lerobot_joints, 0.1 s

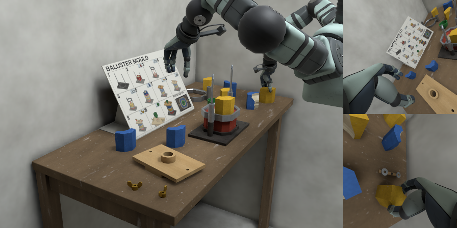R joints 126 58 19 99 58 14 -12, 406 -501 64, -32 0 -95, 63 -75 -21, 32, tips 13 17 104, 20 61 105, 5 61 105, -8 34 53. L joints 155 70 53 121 68 -12 -56, 441 289 323, 1 0 -100, -94 35 -1, 53, tips 13 -7 105, 20 -72 106, 5 -72 105, -8 -34 55. Torso joints 751. Base. Camera -98 1198 598, 49 -79 -36, -85 -53 0
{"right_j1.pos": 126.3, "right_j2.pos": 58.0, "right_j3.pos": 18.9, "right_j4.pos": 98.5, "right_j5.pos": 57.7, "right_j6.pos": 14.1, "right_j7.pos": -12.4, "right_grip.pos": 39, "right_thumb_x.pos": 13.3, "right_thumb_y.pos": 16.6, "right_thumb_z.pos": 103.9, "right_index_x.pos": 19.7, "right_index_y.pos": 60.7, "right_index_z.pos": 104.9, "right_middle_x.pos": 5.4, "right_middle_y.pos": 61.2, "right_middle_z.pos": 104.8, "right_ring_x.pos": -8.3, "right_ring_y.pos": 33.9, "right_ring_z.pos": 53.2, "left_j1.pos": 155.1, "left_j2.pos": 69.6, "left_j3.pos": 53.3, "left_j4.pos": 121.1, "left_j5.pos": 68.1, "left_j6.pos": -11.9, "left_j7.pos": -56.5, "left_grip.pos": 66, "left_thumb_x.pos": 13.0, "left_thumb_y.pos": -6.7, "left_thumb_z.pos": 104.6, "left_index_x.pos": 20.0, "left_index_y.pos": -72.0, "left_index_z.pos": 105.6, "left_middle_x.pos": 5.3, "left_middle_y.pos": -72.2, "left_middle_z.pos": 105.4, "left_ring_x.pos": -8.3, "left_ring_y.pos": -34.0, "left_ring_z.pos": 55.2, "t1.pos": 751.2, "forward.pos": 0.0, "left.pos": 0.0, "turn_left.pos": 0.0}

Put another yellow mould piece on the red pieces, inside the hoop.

{"right_j1.pos": 128.6, "right_j2.pos": 58.2, "right_j3.pos": 18.6, "right_j4.pos": 99.2, "right_j5.pos": 59.2, "right_j6.pos": 13.4, "right_j7.pos": -12.6, "right_grip.pos": 21, "right_thumb_x.pos": 14.3, "right_thumb_y.pos": 42.5, "right_thumb_z.pos": 95.9, "right_index_x.pos": 18.7, "right_index_y.pos": 46.8, "right_index_z.pos": 101.0, "right_middle_x.pos": 4.6, "right_middle_y.pos": 47.2, "right_middle_z.pos": 99.9, "right_ring_x.pos": -8.3, "right_ring_y.pos": 33.9, "right_ring_z.pos": 51.2, "left_j1.pos": 155.2, "left_j2.pos": 69.7, "left_j3.pos": 53.3, "left_j4.pos": 121.1, "left_j5.pos": 68.1, "left_j6.pos": -11.9, "left_j7.pos": -56.5, "left_grip.pos": 65, "left_thumb_x.pos": 13.1, "left_thumb_y.pos": -6.8, "left_thumb_z.pos": 104.6, "left_index_x.pos": 20.0, "left_index_y.pos": -72.6, "left_index_z.pos": 105.6, "left_middle_x.pos": 4.8, "left_middle_y.pos": -72.6, "left_middle_z.pos": 105.4, "left_ring_x.pos": -8.2, "left_ring_y.pos": -33.5, "left_ring_z.pos": 54.7, "t1.pos": 751.3, "forward.pos": 0.1, "left.pos": 0.1, "turn_left.pos": 0.0}
